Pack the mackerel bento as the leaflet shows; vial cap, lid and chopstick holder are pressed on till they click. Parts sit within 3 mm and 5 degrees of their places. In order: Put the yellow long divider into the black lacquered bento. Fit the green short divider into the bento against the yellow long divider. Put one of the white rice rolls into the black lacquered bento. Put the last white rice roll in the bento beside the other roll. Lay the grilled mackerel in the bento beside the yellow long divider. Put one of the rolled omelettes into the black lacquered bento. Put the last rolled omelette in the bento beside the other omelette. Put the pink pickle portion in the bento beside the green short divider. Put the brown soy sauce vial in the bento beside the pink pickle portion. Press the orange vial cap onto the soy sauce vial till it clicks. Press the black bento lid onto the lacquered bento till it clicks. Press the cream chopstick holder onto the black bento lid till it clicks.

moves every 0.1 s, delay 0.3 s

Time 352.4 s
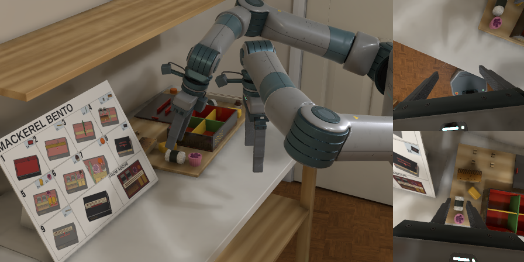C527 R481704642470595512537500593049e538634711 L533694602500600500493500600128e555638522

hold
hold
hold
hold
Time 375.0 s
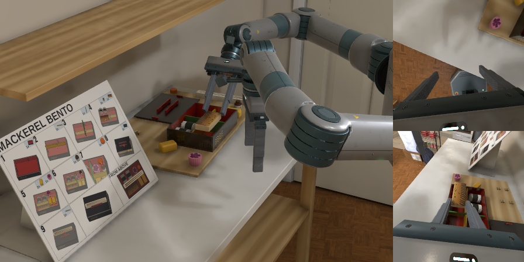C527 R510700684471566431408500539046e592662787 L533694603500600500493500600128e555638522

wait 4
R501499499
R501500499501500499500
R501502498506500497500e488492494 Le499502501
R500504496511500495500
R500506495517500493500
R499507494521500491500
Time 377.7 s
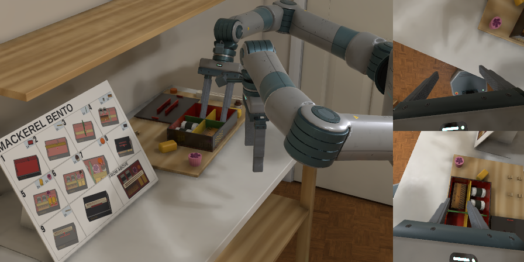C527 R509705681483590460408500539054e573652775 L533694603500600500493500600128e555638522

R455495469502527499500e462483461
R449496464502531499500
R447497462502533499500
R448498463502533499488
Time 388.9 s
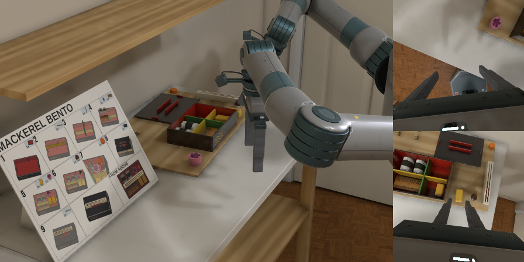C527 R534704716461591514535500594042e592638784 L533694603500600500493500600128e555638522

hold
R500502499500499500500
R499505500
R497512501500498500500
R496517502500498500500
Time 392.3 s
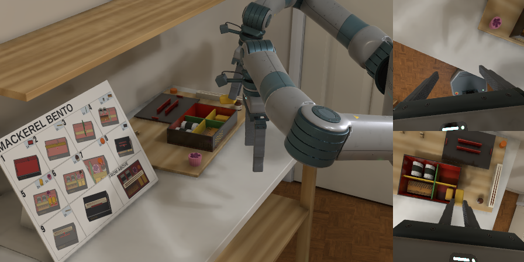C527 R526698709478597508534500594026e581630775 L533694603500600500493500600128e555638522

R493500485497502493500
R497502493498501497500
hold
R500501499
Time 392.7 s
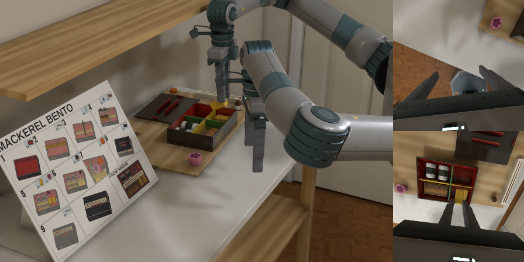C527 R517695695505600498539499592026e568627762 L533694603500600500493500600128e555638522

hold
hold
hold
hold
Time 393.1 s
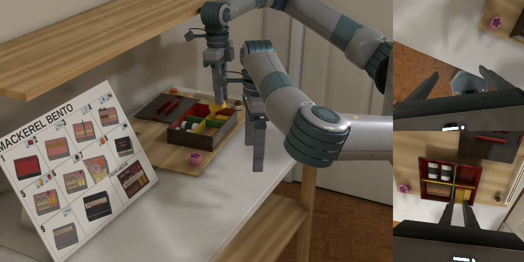C527 R516695693508600497539500592026e566627761 L533694603500600500493500600128e555638522

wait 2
R501500499
R502502499e499498498
R502508499
R502513499
R502520499500500499500
R501524499
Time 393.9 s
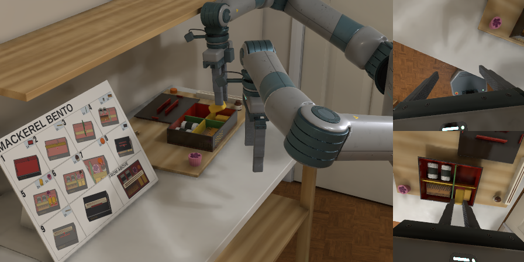C527 R516696693508600496539500592026e566628761 L533694603500600500493500600128e555638522

R501524499499500498500
R501521499
R501515500
R501509500
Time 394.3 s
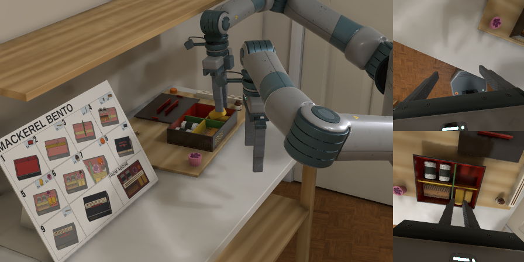C527 R516703693509600496539500592026e565629761 L533694603500600500493500600128e555638522

hold
hold
hold
R501499499
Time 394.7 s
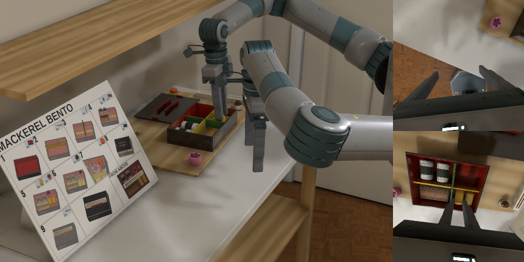C527 R516708693510599496539500592026e564633761 L533694603500600500493500600128e555638522

hold
hold
R501499499500500500510
R501499499500500500508
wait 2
R501497499
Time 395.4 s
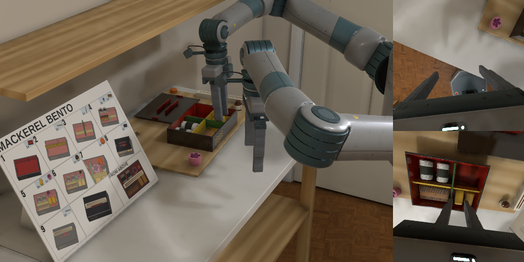C527 R516708693510599496539500592035e564633761 L533694603500600500493500600128e555638522

R500493497501498501500
R498490491501493504500
R494488481503485508500
R490490471503478512500
R486493462504471516500e485488476
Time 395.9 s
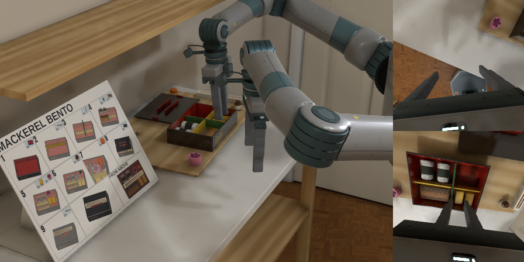C527 R516707692510599496538500592034e564633761 L533694603500600500493500600128e555638522

R484495456502467519500e485490476
R483496452501465520500
R483497451499465520518
R484497450497465520500
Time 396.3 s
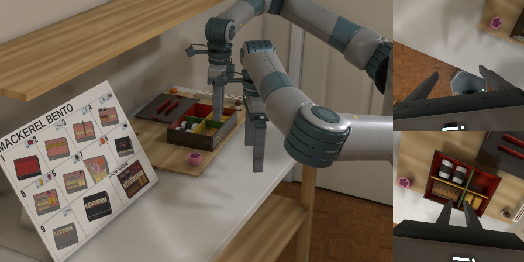C527 R513705683497600500515500599034e561629756 L533694603500600500493500600128e555638522

R485497450494465520500
R485496448492465519500
R486496448491465518500e493516499
R487496448489466517500e494518501
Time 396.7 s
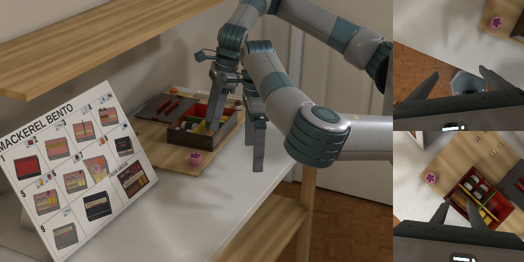C527 R507704668476597494476500597052e557628750 L533694603500600500493500600128e555638522

R489497454489470515500
R493500464490476511500
R496502477493484508500
R498503488
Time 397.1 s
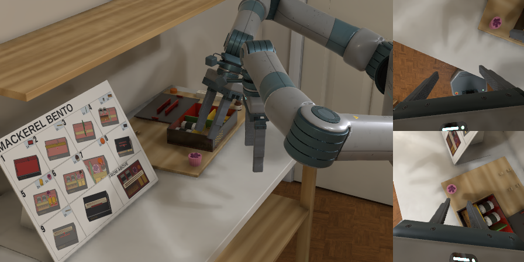C527 R503703653465591476445500583052e554632749 L533694603500600500493500600128e555638522

R500503494
hold
hold
hold
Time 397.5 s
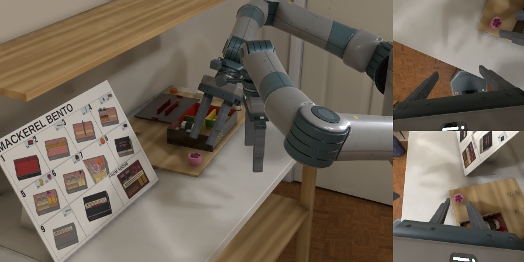C527 R500704644462584461428500569052e553637750 L533694603500600500493500600128e555638522

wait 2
R499502498
R497506496
R493514492
R490520489
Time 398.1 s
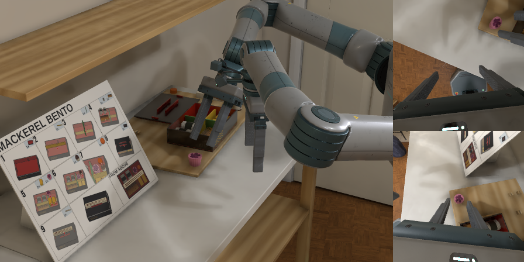C527 R500704643462584460427500569052e553638750 L533694603500600500493500600128e555638522

R489523488
R489521489500500500500
R493516491
R496510494
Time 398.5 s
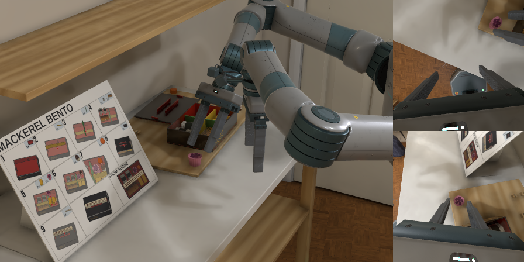C527 R498709641462584460427500569052e551640748 L533694603500600500493500600128e555638522

hold
hold
hold
hold
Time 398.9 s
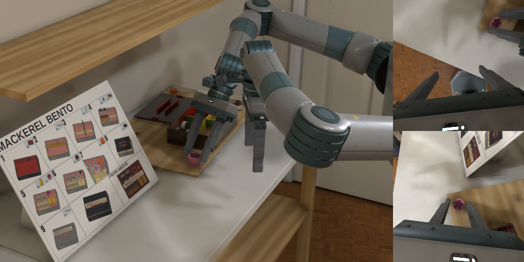C527 R495714638463584460427500569052e548644745 L533694603500600500493500600128e555638522

R501499500500500500481
hold
hold
hold
R500496500
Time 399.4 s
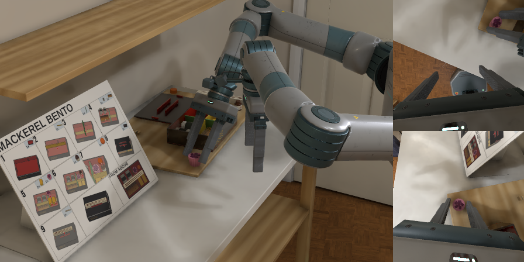C527 R495715638463584460427500569037e548644744 L533694603500600500493500600128e555638522

R501490500e501493499
R501479500e503487500
R501467501e505481500
R501461508500498501500
R501463519500496501500
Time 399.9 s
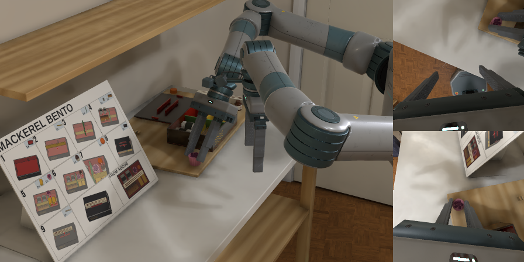C527 R495714638463584460427500569036e548643744 L533694603500600500493500600128e555638522

R502472535499494501500
R503483551498492501500
R503491563498490501500e537516553
R504495568498489501500e541519553
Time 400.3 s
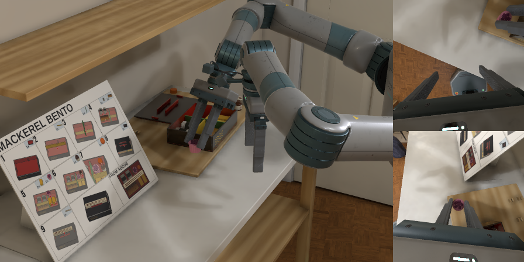C527 R495703640463583459426500567036e551638747 L533694602500600500493500600128e555638522

R504497568498489502500e542520549
R504497568498489502500e542523545
R504498568498488501500e540522539
R504498570498488501500e539520534
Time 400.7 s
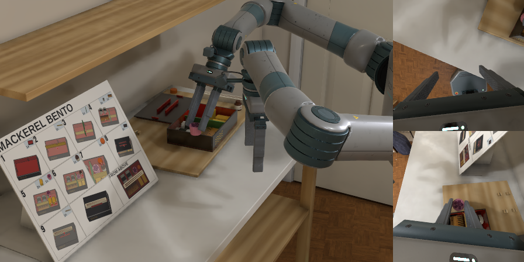C527 R496699658466582454420500560036e562641762 L533694603500600500493500600128e555638522

R504498566498489501500
R504499560499490501500
R504501546500492500500
R502503530502494500500
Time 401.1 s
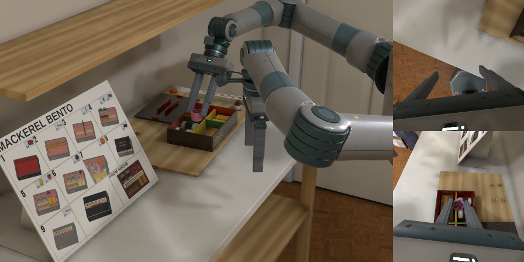C527 R497699681471580448413500549036e576648776 L533694603500600500493500600128e555638522

R502504516502497499500
R501504507503499499500
R501503502
hold
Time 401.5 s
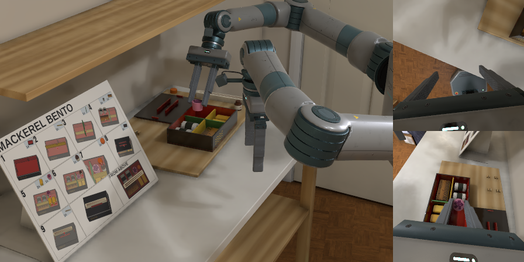C527 R497699697476580445409500541036e584652782 L533694603500600500493500600128e555638522

hold
hold
hold
hold
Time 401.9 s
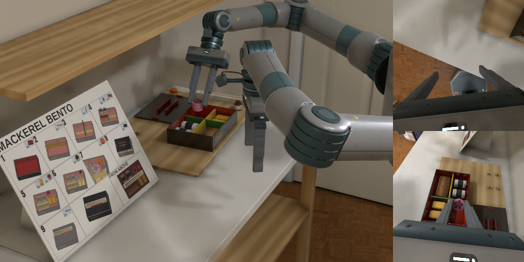C527 R497701699477581446408500540036e584653782 L533694603500600500493500600128e555638522

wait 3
R501500499501500500500
R502502499502500499500
R502508499503500499500
R502514499503500499500
R501521499
R501524499
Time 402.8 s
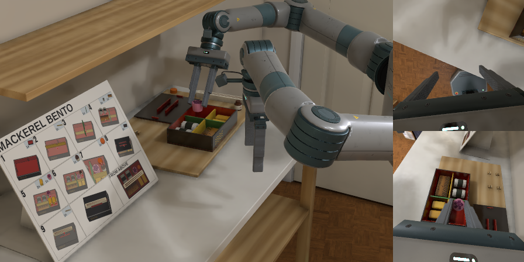C527 R497701699477582447408500540036e584652782 L533694603500600500493500600128e555638522

R501524499501500500500
R501521499
R501515499
R501509500
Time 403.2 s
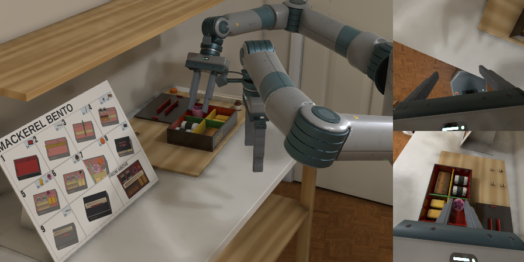C527 R498707699478583449408500540036e583654782 L533694603500600500493500600128e555638522

hold
hold
hold
R501499499
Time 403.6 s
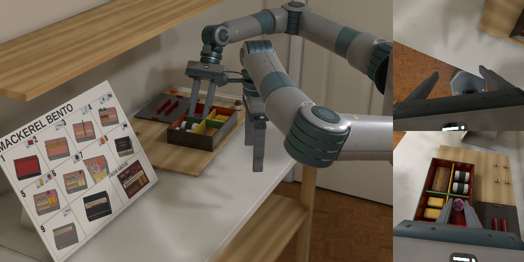C527 R498713699478584450408500540036e582656782 L533694603500600500493500600128e555638522

hold
hold
R501499499500500500505
hold
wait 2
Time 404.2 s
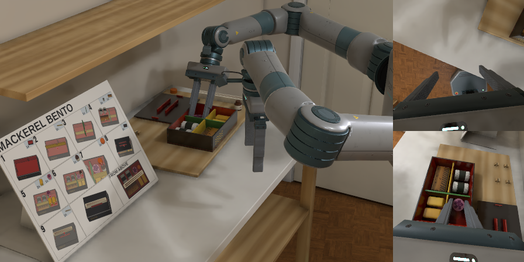C527 R498714699478584450408500540036e583656782 L533694603500600500493500600128e555638522

R501495499
R501488499499500500500e499494499
R502477500
R504466503498500501500
R512464510499500501500
R522470520501500500500
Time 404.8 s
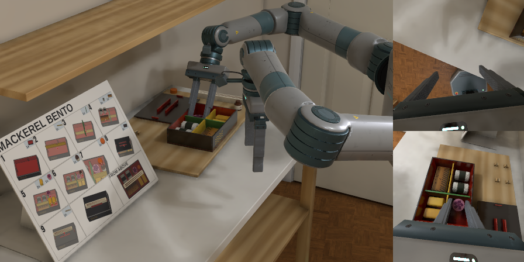C527 R498713699478584450408500540041e583656782 L533694603500600500493500600128e555638522

R534481532503500499500
R543492542506500498500
R550499548507499497500
R553502551508499496500
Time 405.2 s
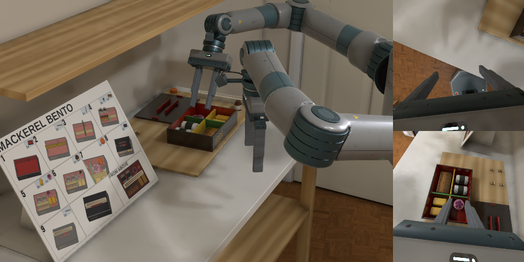C527 R500703702478583449408500540041e587653784 L533694603500600500493500600128e555638522

R553503551508499496500
R551503550508500496500
R545504544507500496500
R536506534506500497500
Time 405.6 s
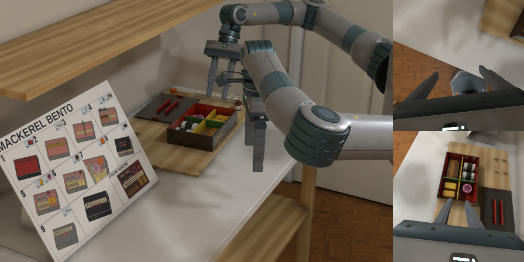C527 R515701717479586454408499540041e601655791 L533694603500600500493500600128e555638522

R524506522
R514506511
hold
R503502501
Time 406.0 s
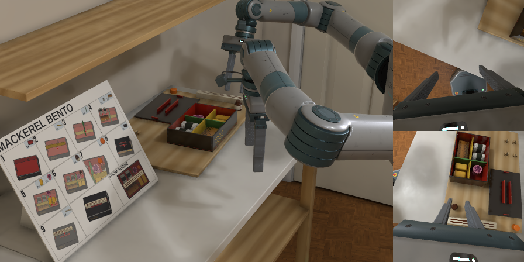C527 R529703731482590461408499540041e616659795 L533694603500600500493500600128e555638521

hold
R501499500
hold
hold
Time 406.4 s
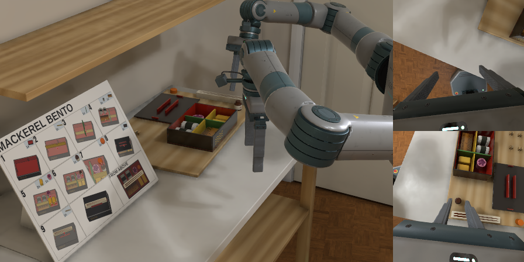C527 R532705734483591462408500540041e619660796 L533694603500600500493500600128e555638521

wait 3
R500499498
hold
hold
R501498499
hold
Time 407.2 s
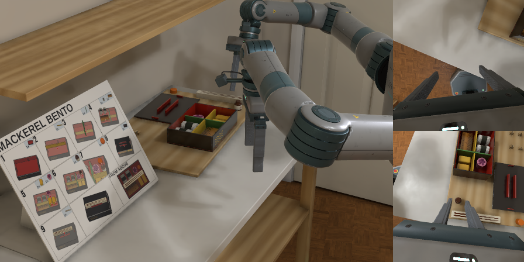C527 R533705734484591462408500540041e619660796 L533694603500600500493500600128e555638522

hold
R501502498
R500507495
R498515492
R497521489
R497523488
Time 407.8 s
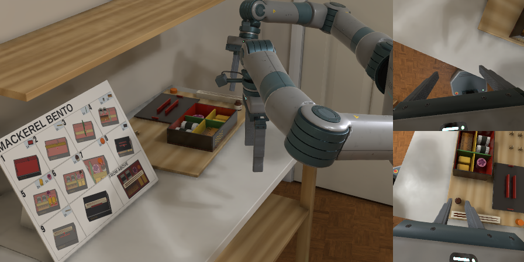C527 R532705734483591462408500540041e619660796 L533694603500600500493500600128e555638522

R497522489
R498516491
R499511494500500500500
R500505497
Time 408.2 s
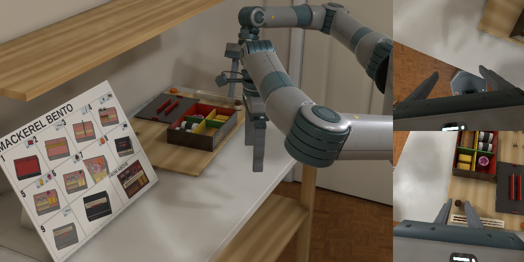C527 R531711731484591462408500540041e617661796 L533694603500600500493500600128e555638522

hold
hold
hold
R501499499500500500480
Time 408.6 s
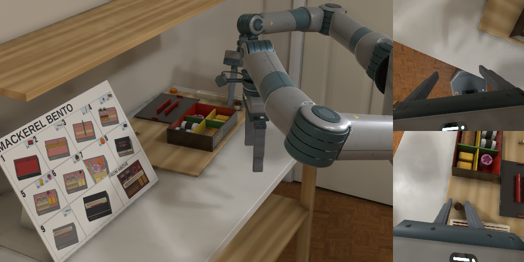C527 R531716729484591462408500539041e616661796 L533694603500600500493500600128e555638522

hold
hold
hold
R501498499
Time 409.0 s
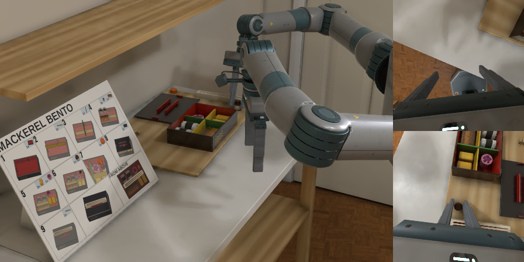C527 R530716729484591462408500539024e616661795 L533694603500600500493500600128e555638522

R501493499501500500496
R501486499
R500474499500500500500
R499465498
R491462493498500501500e488489496
R482465485495500502500e480487494
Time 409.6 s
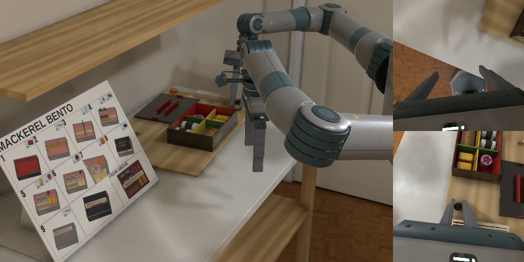C527 R530714729484591463408500539024e616661795 L533694603500600500493500600128e555638522

R469474474492500503500e473487492
R457483466489500505500e466489489
R449490460487500506500
R447493459487500507500
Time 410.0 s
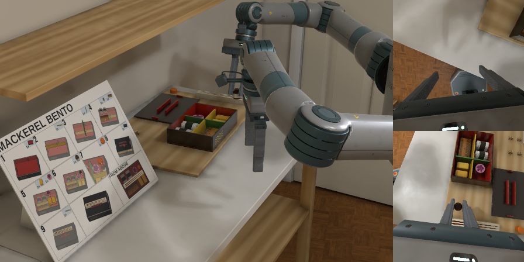C527 R528704728483590461408500540024e612658795 L533694603500600500493500600128e555638522

R452495462488501506500
R459497467490501505500
R471500477
R483503486498500502500
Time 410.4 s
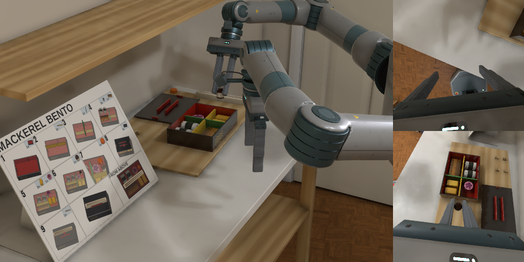C527 R513699716479584450408501539024e601655791 L533694603500600500493500600128e555638522

R492503493
R498503496
R500501498501500500500
hold
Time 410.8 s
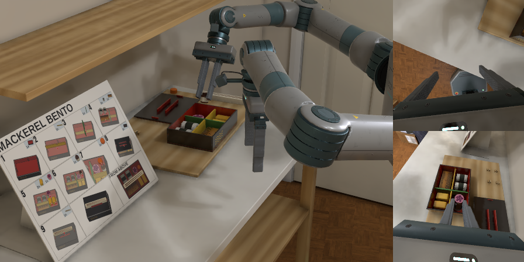C527 R502700708476579443408501540024e593655787 L533694603500600500493500600128e555638522

hold
hold
hold
hold
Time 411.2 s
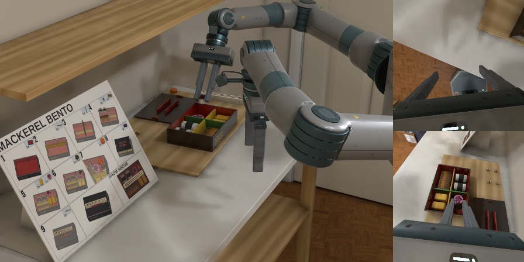C527 R501701707476579444408500539024e592655787 L533694603500600500493500600128e555638522

hold
R501500499
R501503499501500500500
R501509499504500498500
R501516499508500497500
R501523499512500495500e481492489
R501528499514500494500
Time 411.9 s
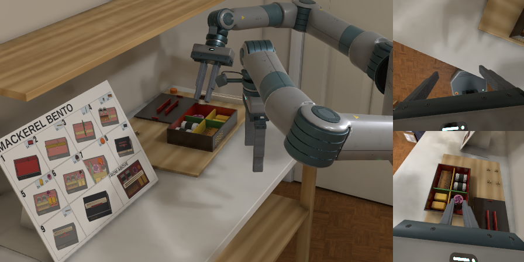C527 R501701707476579444408500539024e591655787 L533694603500600500493500600128e555638522

R501526499514500494500
R501523499512500495500
R501516500508500497500
R501509499505500499500
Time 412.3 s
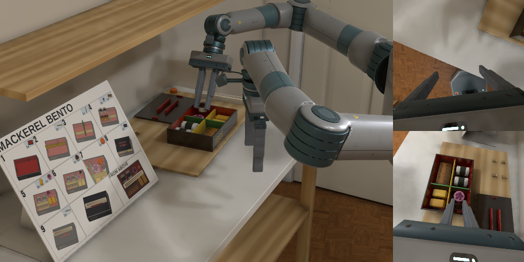C527 R501709707481587454408500539024e587653784 L533694603500600500493500600128e555638522

R501504499
hold
hold
hold
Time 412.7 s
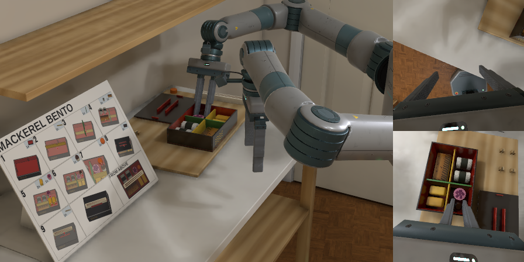C527 R501714707484591462408500539024e582652781 L533694603500600500493500600128e555638522

R501499500500500500510
R501499500500500500508
hold
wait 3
R501497499
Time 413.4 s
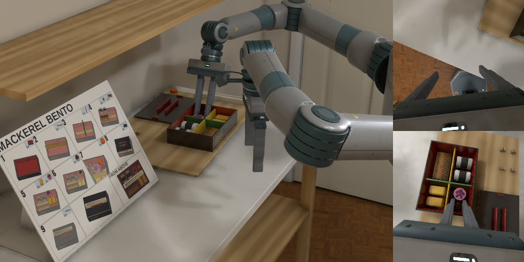C527 R501715707484591463408500539024e582652781 L533694603500600500493500600128e555638522

R501492499497500501500
R501484499494500503500
R501473501489501505500
R500464504485502507500
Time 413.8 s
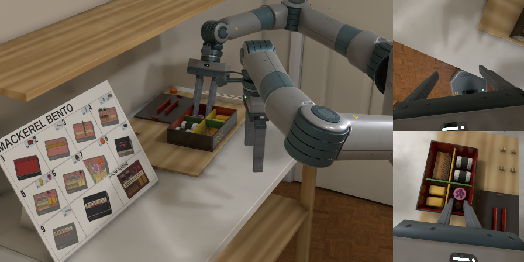C527 R501715707484591463408500539032e582652781 L533694603500600500493500600128e555638522

R496463515485505507500
R492469528487509506500
R488481543492514504500
R485491554496517502500
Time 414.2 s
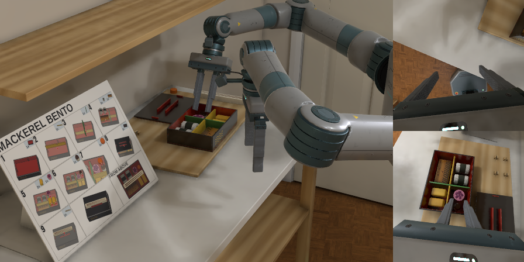C527 R501708708480587454408500540032e587653784 L533694603500600500493500600128e555638522

R482497562499520501500e521502509
R481500566500521500507
R480500569500522500500
R481501570501522500500
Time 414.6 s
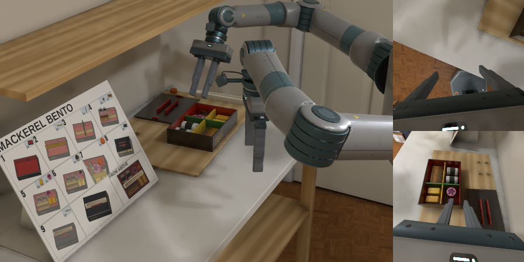C527 R497701719469580448414500551032e596656789 L533694603500600500493500600128e555638522

R481502570501522500500
R482502567501521500500
R483502565501521499500
R484502561502520499500
